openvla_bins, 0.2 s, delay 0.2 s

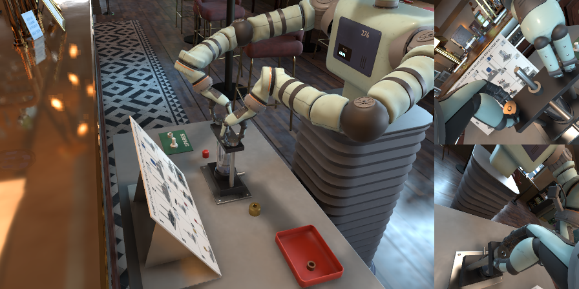R 9 -79 1073, -1 83 56, 92 23 -32, 22, tips 14 22 105, 20 56 106, 6 56 105. L 49 -12 976, 0 82 57, 95 -19 27, 22, tips 13 -22 105, 20 -57 106, 6 -57 105. Base. Camera 750, 1 -83 -56

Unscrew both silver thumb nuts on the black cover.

128 128 128 128 125 126 23 128 128 128 128 128 128 128 128 128 128 128 128 128 124 126 22 128 128 128 128 128 128 128 128 128 128 128 128
